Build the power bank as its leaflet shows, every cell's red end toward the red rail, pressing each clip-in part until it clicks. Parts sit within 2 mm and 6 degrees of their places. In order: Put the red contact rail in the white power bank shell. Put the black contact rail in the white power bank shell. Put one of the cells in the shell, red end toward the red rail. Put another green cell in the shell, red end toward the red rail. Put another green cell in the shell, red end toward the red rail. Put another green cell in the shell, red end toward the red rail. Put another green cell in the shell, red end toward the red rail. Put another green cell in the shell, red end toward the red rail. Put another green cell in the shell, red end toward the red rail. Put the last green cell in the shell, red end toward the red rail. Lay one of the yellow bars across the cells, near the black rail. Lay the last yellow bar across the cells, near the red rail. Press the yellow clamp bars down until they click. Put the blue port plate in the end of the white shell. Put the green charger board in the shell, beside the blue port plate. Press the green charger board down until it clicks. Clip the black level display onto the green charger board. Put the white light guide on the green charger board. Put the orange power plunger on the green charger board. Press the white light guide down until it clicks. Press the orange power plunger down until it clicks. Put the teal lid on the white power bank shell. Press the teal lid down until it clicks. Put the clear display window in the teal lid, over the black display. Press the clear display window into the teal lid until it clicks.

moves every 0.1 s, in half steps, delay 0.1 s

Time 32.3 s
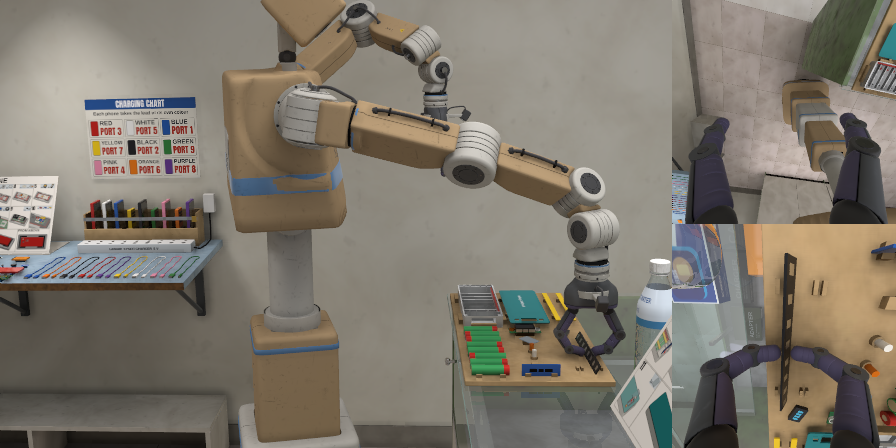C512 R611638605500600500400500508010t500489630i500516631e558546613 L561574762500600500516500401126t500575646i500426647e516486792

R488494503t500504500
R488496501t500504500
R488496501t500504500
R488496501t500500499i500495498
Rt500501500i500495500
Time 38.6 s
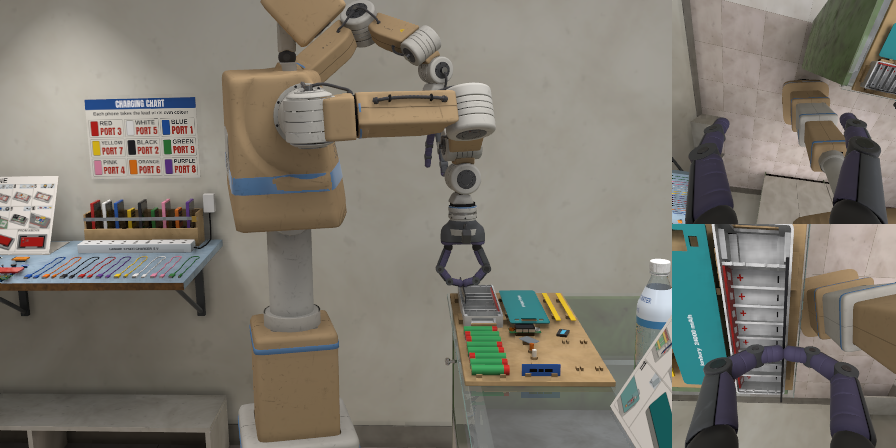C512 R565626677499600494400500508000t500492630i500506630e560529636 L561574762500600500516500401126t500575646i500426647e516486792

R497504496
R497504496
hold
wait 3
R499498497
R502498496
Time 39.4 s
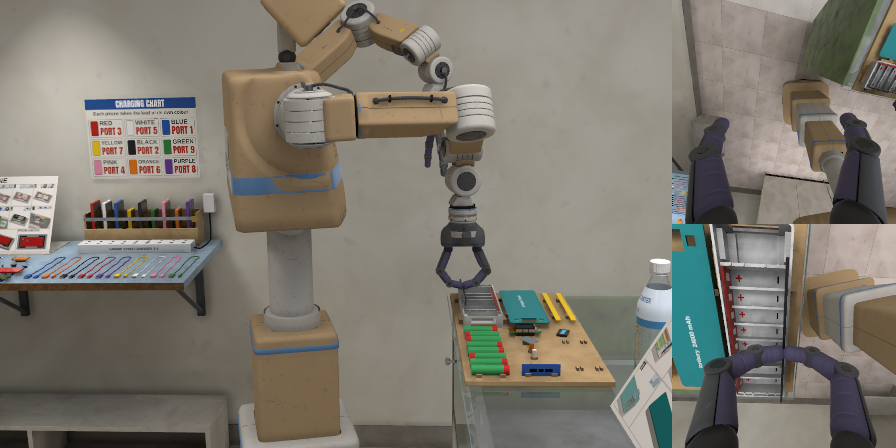C512 R565627677499600494400500508000t500492630i500506630e560530635 L560574762500600500516500401126t500575646i500426647e516486792

R502500496
hold
hold
hold
R496502500
R492508503
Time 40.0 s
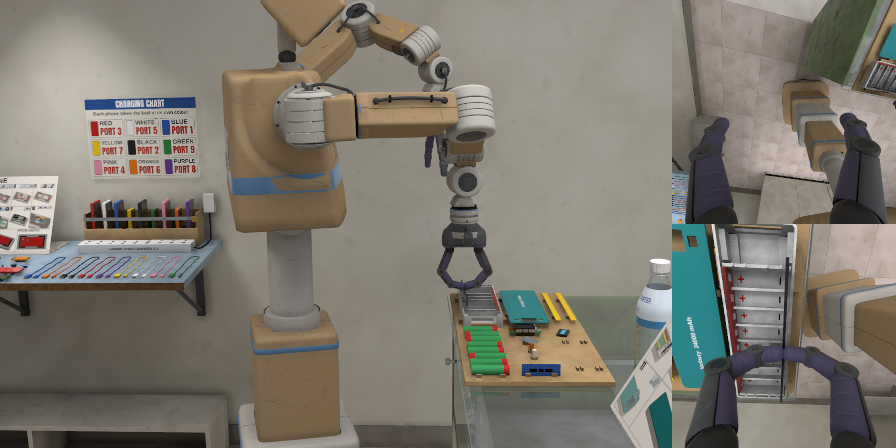C512 R565628677499600494400500508000t500492630i500506630e560530635 L560574762500600500516500401126t500575646i500426647e516486792

R493510505
R495506506
R496506503504502500500
R496508498507502499500
R498508495509500500500
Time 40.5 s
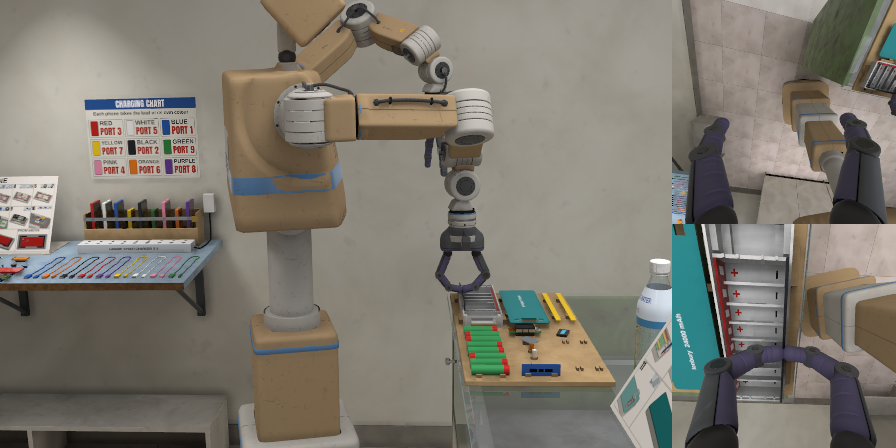C512 R564630678499600495400500508000t500492630i500506630e560532636 L560574763500600500516500401126t500575646i500426647e516486792

R496508494507498499500
R498504495504500500500
hold
hold
Rt500505497i500492496
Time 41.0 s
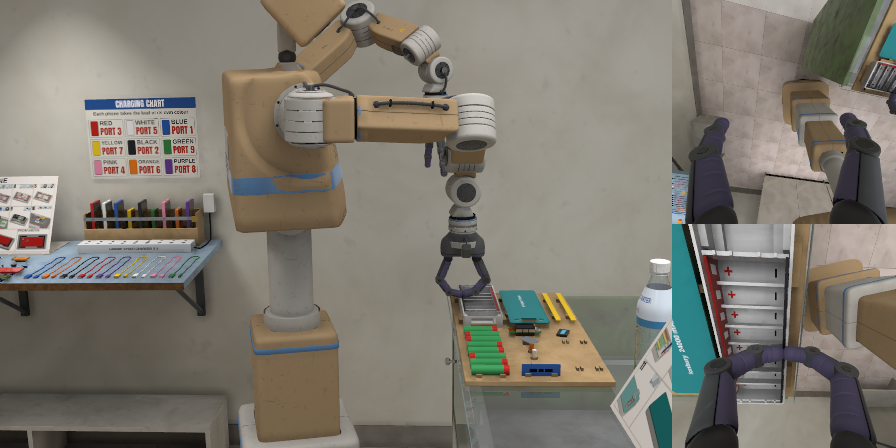C512 R564632678499600500400499508000t500492630i500506630e560534632 L560574762500600500516500401126t500575646i500426647e516486792

R496496498t500502499i500497499
Rt500499500i500501500
Rt500495500i500505500
Rt500484500i500517500
Rt500478501i500523500
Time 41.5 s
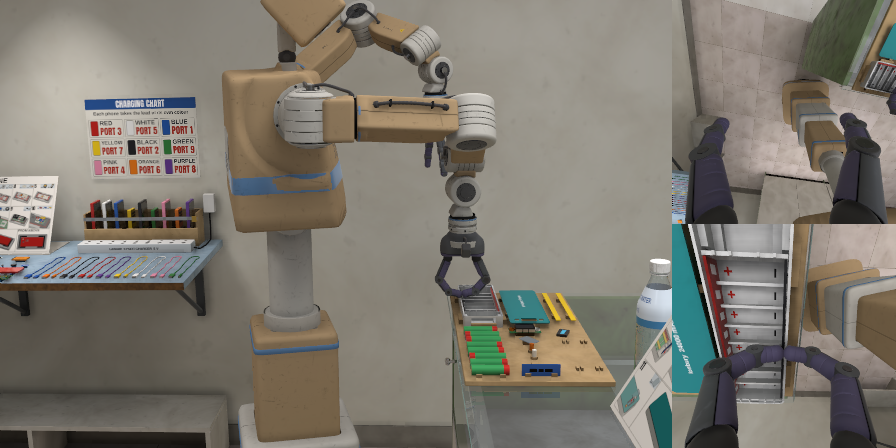C512 R564632678499600500400499508000t500491630i500508631e560534632 L560574762500600500516500401126t500575646i500426647e516486792

hold
hold
R498496499
R498488499
R496478498
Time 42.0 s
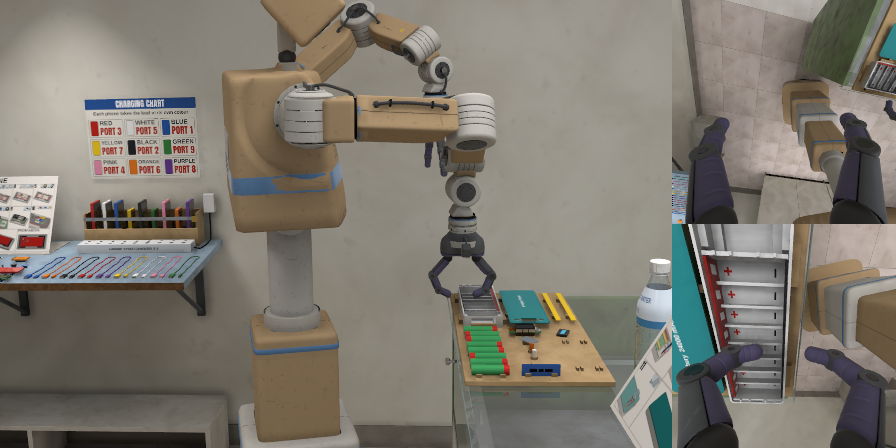C512 R564632678499600500400499508044t500469631i500530631e560534632 L560574762500600500516500401126t500575646i500426647e516486792

R496462498t500500499
R498452499
R498464499
R496486498
hold
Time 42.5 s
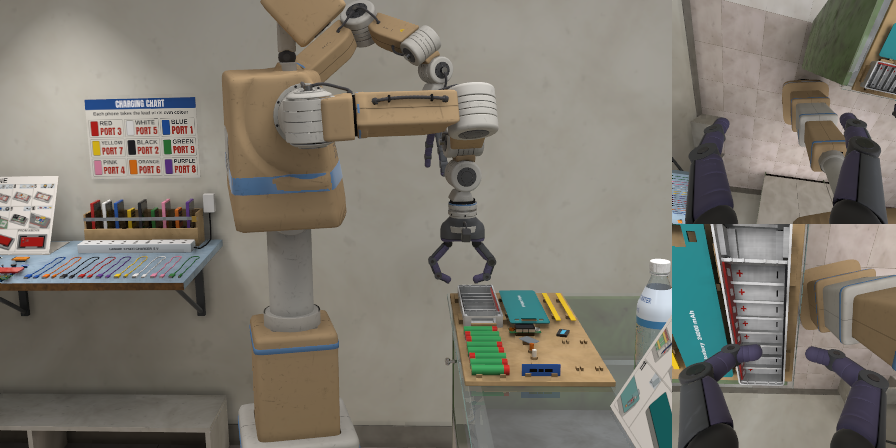C512 R564624678500600501400500508045t500469630i500531631e560528631 L560574762500600500516500401126t500575646i500426647e516485792

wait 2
Rt500495505i500505505
Rt500486512i500518513
Rt500472516i500533516
Rt500464511i500536510
Rt500473504
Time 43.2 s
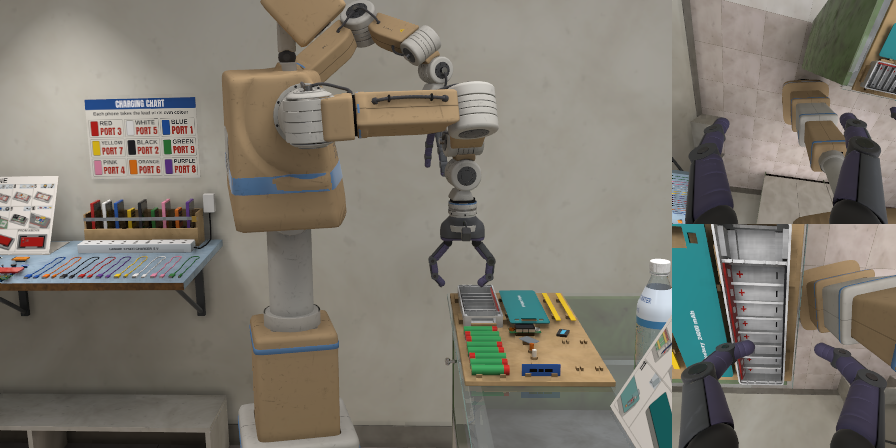C512 R564624678499600500400499508079t500453643i500549644e560528631 L560574762500600500516500401126t500575646i500426647e516486792

Rt500486499i500511499
hold
hold
R500496478t500505500i500494500
R500496453t500512500i500488500
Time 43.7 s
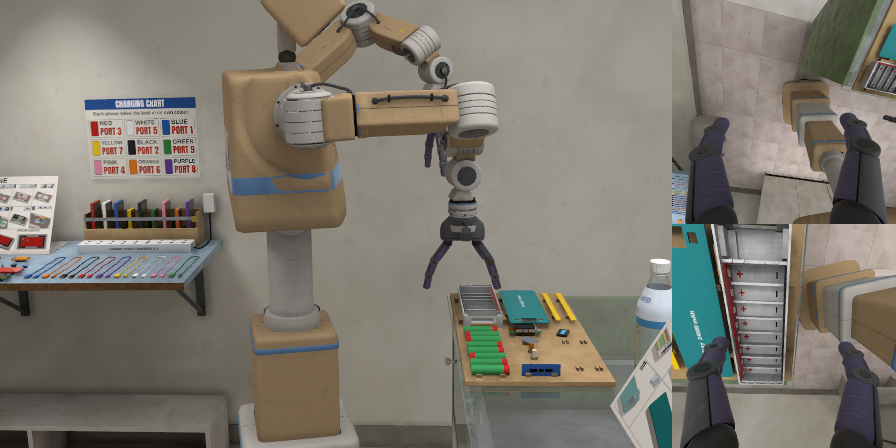C512 R564624678499600500400499508126t500426646i500574647e560528631 L560574762500600500516500401126t500575646i500426647e516486792

R504498428t500511500i500488500
R506498410t500509499i500489499e498490421
R506498401498498499500t500506500i500489500e494488417
R505498398t500505500i500488500e488488410
R504500400t500506500i500488500
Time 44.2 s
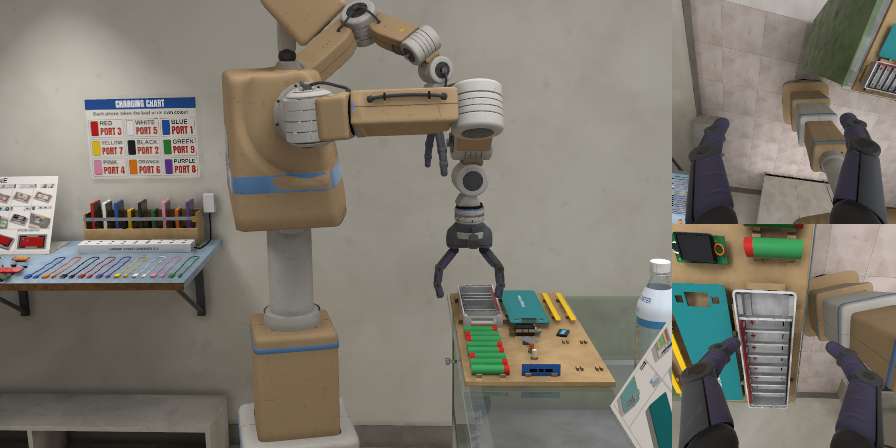C512 R566624659500600500400500508099t500441646i500557646e560526613 L561574762500600500516500401126t500575646i500426647e516485792

R503502406t500507500i500495500
R502508423t500507500i500495500
R502512445t500508500
R500508469t500499500i500494500
Rt500510499i500477497
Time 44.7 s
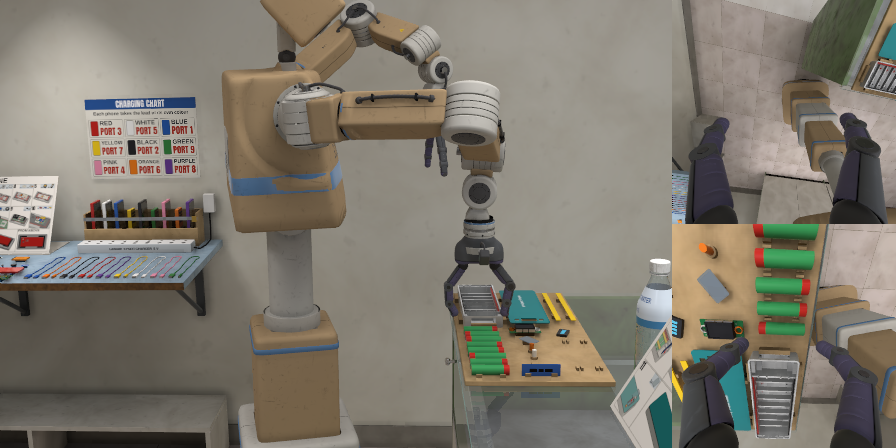C512 R567626636500600500400500507077t500451646i500545647e554526593 L560574762500600500516500401126t500575646i500426647e516486792

Rt500502500i500499500
Rt500503499i500506500
Rt500499500
hold
Ri500502500
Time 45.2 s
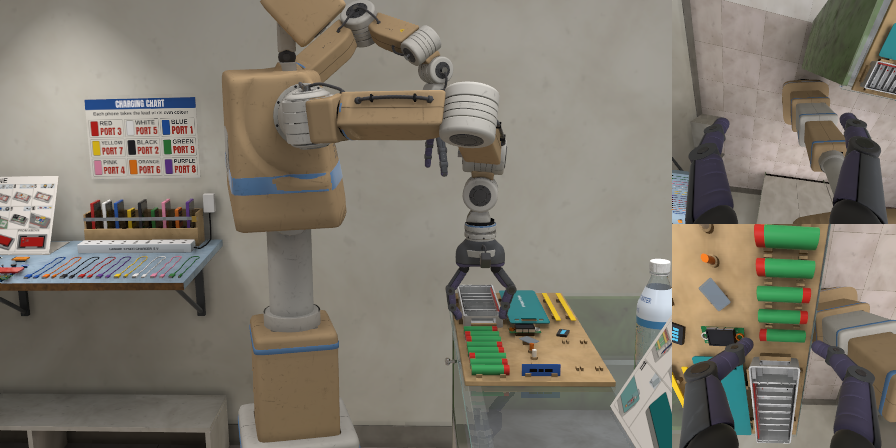C512 R567626635500600500400500508070t500456646i500542646e553527593 L561574762500600500516500401126t500575646i500426647e516486792

R499496502
hold
hold
R497498501
hold
R497504501
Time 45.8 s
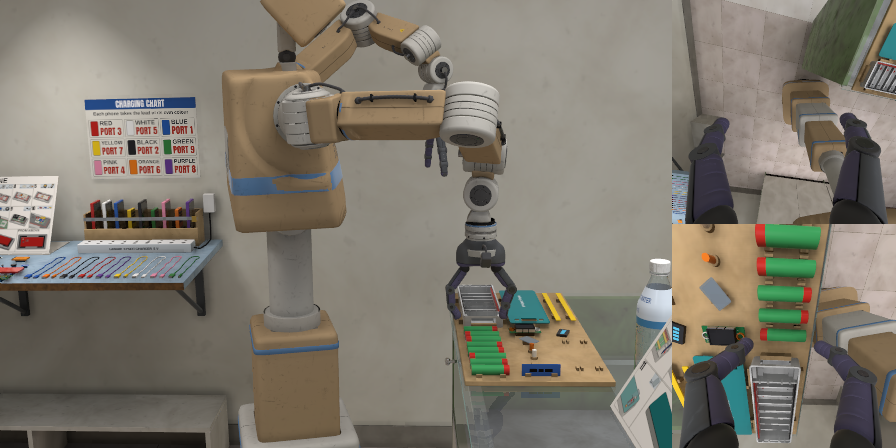C512 R567626635500600500400500508072t500456646i500544646e553527593 L561574762500600500516500401126t500575646i500426647e516486792

R499516502
R499526502
R497526501501502498500
R496518498
R496508498
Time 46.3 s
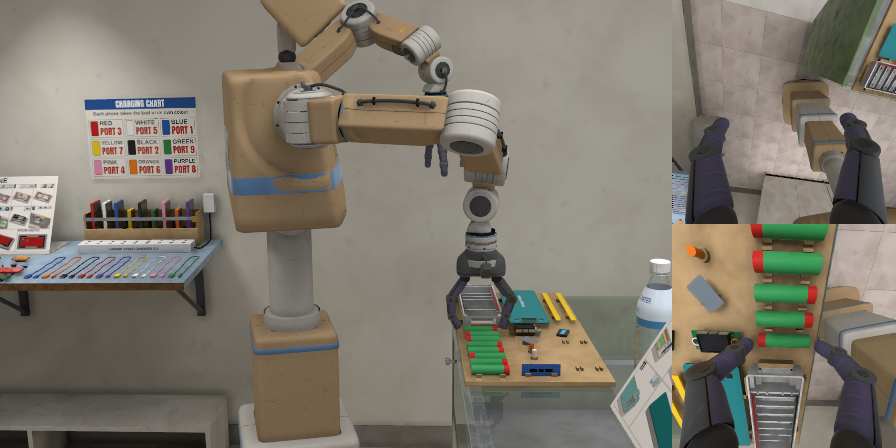C512 R567632636500600500400500508072t500456646i500544646e554530594 L561574762500600500516500401126t500575646i500426647e516486792

hold
hold
hold
Rt500505500i500495500
hold
Rt500505500i500495500
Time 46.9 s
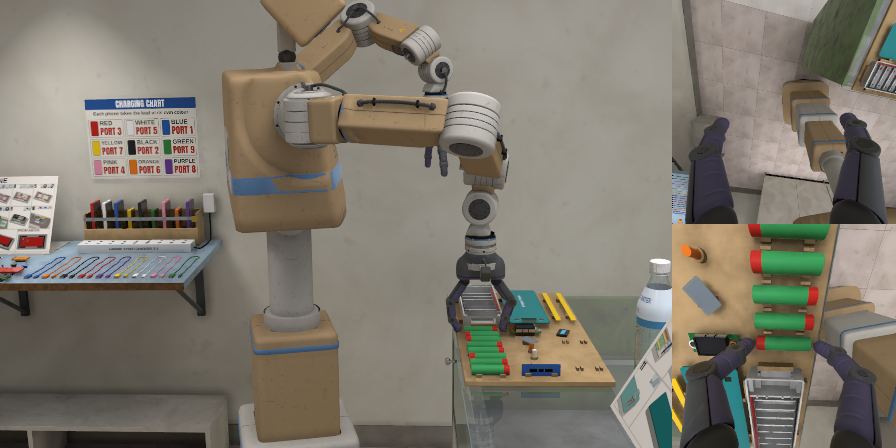C512 R567632636501600500400501508067t500458646i500542646e554531594 L561574762500600500516500401126t500575646i500426647e516486792

Rt500505500i500495500
Rt500500499i500495500
Rt500503500i500495500
Rt500507499i500489499
Rt500512499i500485498
hold
Rt500512498i500484497
R497492501
R497486501
